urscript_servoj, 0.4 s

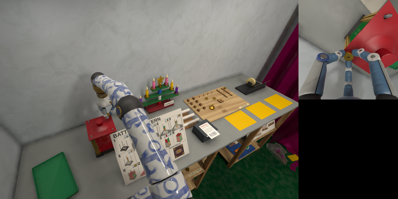R joints 1 65 18 41 -17 77 -88, 698 58 202, 0 0 -100, -15 99 0, 19, tips 0 -17 147, 17 9 147, -14 9 146. Torso joints 580. Base. Camera 17 113 857, 68 -34 -65, -45 -89 0
servoj([0.0151, 1.1293, 0.3140, 0.7092, -0.2902, 1.3358, -1.5278])
rq_move(220)
set_thumb([0.000, -0.017, 0.147])
set_index([0.017, 0.009, 0.147])
set_middle([-0.014, 0.009, 0.146])
set_torso([0.580])
set_base([0.000, 0.000, 0.0000])

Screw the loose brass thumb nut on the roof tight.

servoj([-0.0310, 1.1112, 0.1690, 0.7211, -0.1481, 1.3252, -0.6488])
rq_move(247)
set_thumb([0.000, -0.005, 0.141])
set_index([0.004, 0.001, 0.140])
set_middle([-0.002, -0.001, 0.139])
set_base([0.000, 0.000, 0.0001])
